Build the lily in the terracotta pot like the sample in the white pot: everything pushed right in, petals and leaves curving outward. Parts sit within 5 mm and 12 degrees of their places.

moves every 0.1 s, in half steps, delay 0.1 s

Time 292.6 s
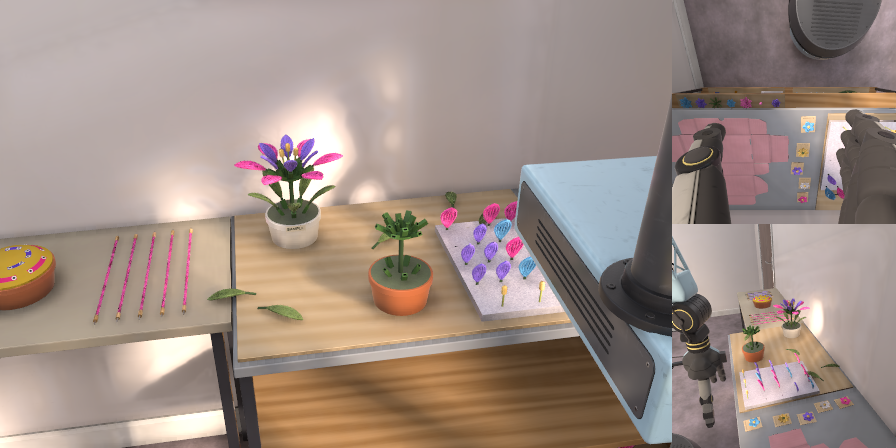C531 R671650504500600500400500491152t500408676i530590678m500590678r470590678e657474462

hold
R500504500
R500514500e500514500
R500528500e498528499
R498540499e498540499
R500550500e501548503
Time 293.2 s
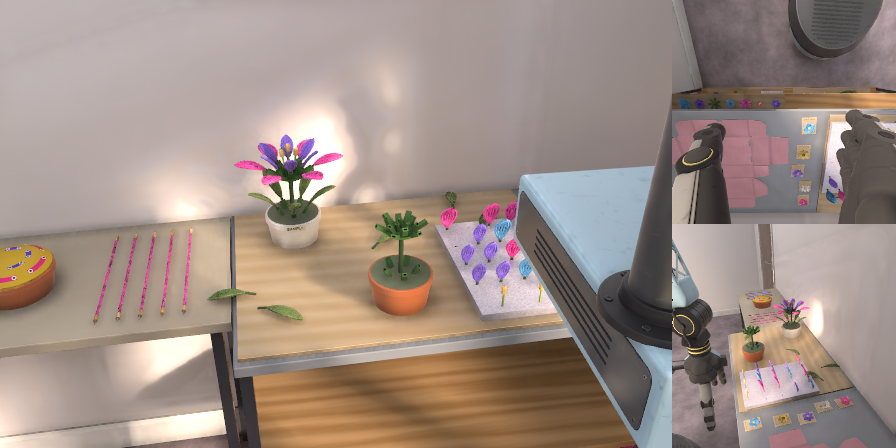C531 R671655504500600500400500491152t500408676i530590678m500590678r470590678e657478463

R500556500e504554506
R500552500e503550503
R500544500e500544500
R498540499e498542499
R500540500e498540499
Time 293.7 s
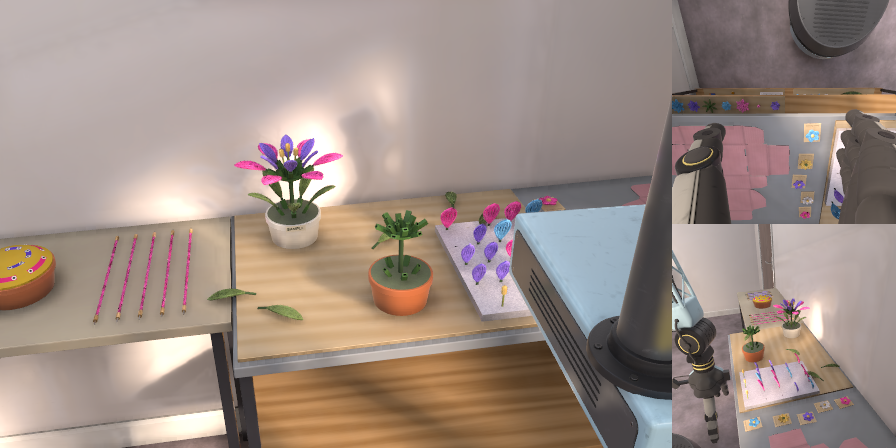C531 R671668504500600500400500491152t500408676i530590678m500590678r470590678e657490463

R500544500e500542500
R500542500e500542500
R498540499e500542500
R500540500e500540500
R500540500e500540500
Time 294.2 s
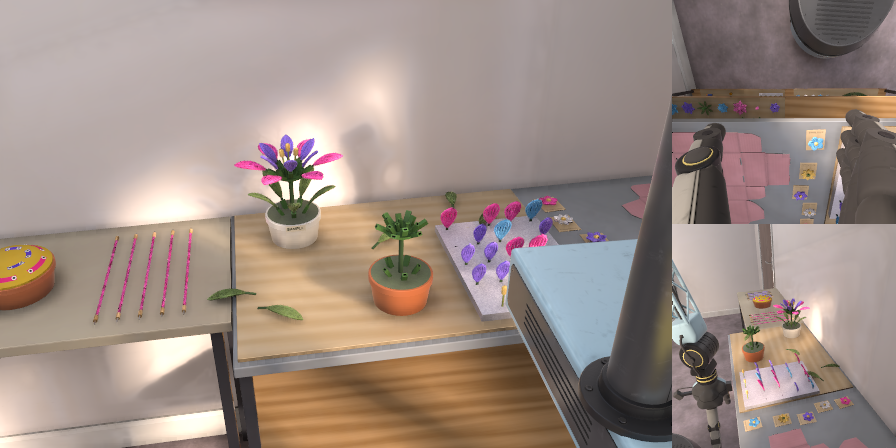C531 R671679504500600500400500491152t500408676i530590678m500590678r470590678e657501463

R500536500e499536497
R500524500e498530490
R501512498
hold
hold
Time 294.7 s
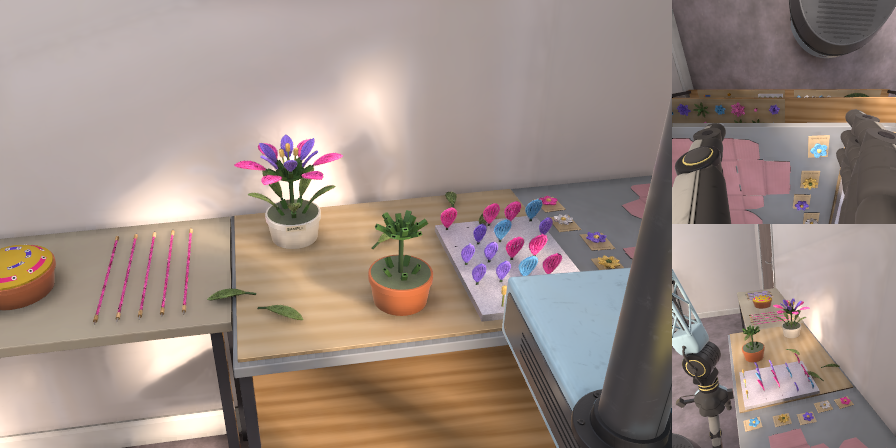C531 R671685504500600500400500491152t500408676i530590678m500590678r470590678e657510462

hold
hold
R490484509503500497500
R480468522508502492500
R461464539512504488500e428468510
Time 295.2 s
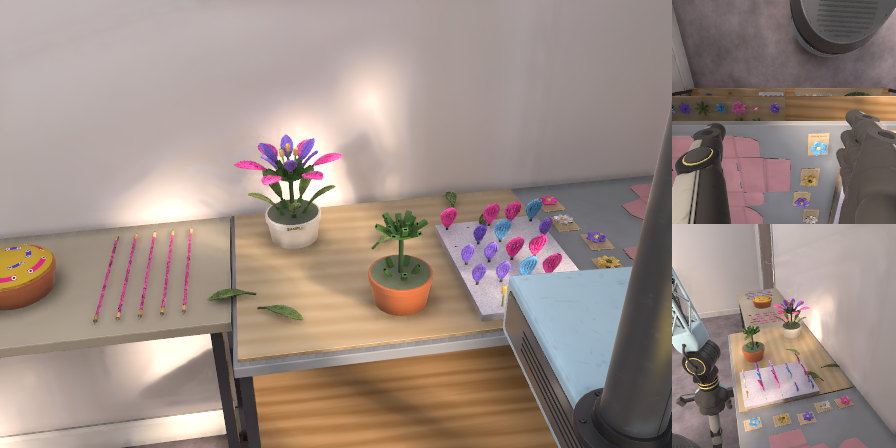C531 R670683505502600502400502491152t500408676i530590678m500590678r470590678e656508462

R446472557515504487500e414476521
R436480570516504488500e406486530
R425486580516504489500e402496538
R421490585513504490500e402504539
R420494587512504492500e399510541
